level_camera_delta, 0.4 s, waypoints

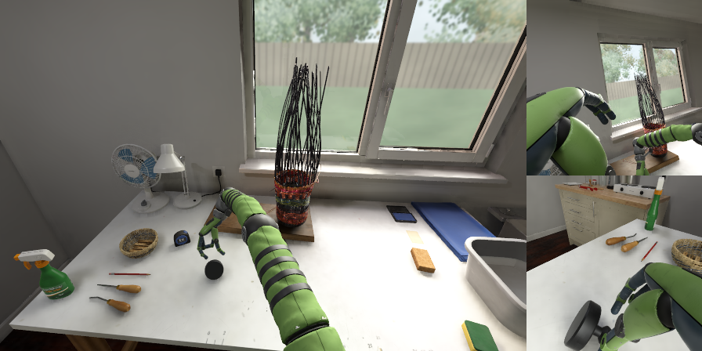R -205 768 700, 17 90 -40, -95 5 -30, 35, tips 16 5 146, 15 75 144, 6 34 81. L -559 281 342, 64 68 35, -24 61 -75, 118, tips 15 27 141, 23 -110 144, 6 -110 144. Head -40 29. Camera 840, 0 49 87, 100 0 0

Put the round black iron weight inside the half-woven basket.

R511558470500498499498t499501500i500500499m500499500 L500500500
